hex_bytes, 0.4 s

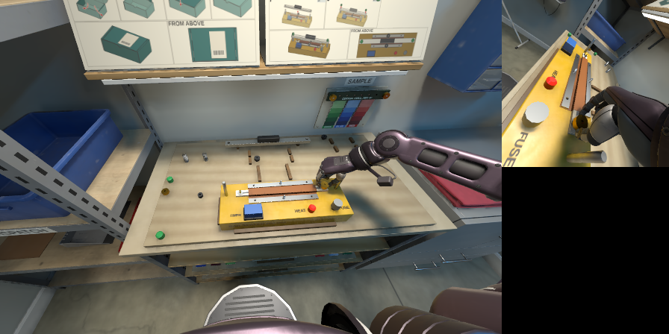R 234 437 310, 0 100 0, -96 0 27, 10, tips 9 24 104, 18 54 106, 6 38 58, -9 35 52, -18 34 47. Base. Camera 542, 0 75 66, 100 0 0

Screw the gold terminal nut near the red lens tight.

800800800800800800DB97F073782B7D28C1830800800800800800800800800800800800800
